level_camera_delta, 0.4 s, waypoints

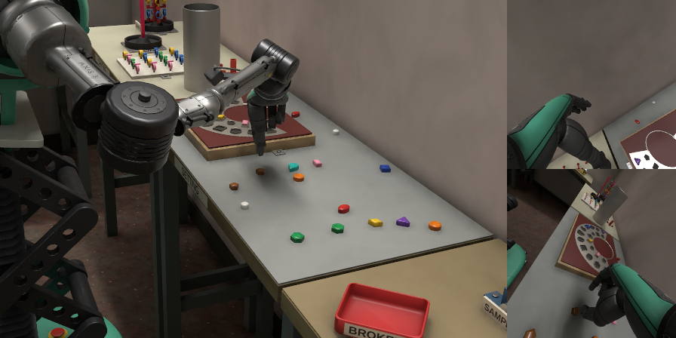R 23 507 1200, 3 100 3, -12 -3 99, 18, tips 15 24 125, 15 69 125, 7 44 74, -10 40 66, -22 40 59. L 19 192 1538, 0 100 0, -92 0 -39, 96, tips 15 12 123, 21 -106 124, 4 -106 125, -12 -107 122, -28 -104 102. Base. Camera 563, 1 42 91, 100 -3 0

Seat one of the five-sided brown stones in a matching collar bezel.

R504526482499499501501t500500500i500501501m500500501r500501499l500500500 L501500500 B500500500
